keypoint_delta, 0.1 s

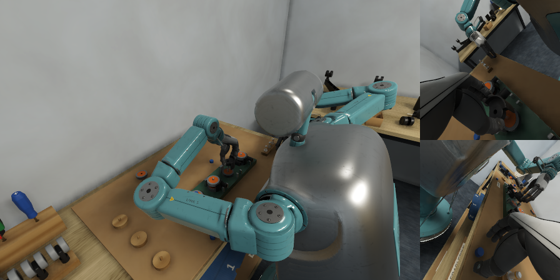R 342 585 843, 0 100 0, -80 0 -60, 55, tips 15 12 125, 21 82 126, 4 81 125. L 56 527 691, 0 100 0, -70 0 -71, 39, tips 15 -17 124, 21 -72 126, 4 -70 125. Base. Camera 630, -2 53 85, 100 4 0

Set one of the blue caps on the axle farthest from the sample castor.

R500500500494500496506500504t500501500i500500499m501500500 L501503502511500509490500488t501486498i500509498m500504499
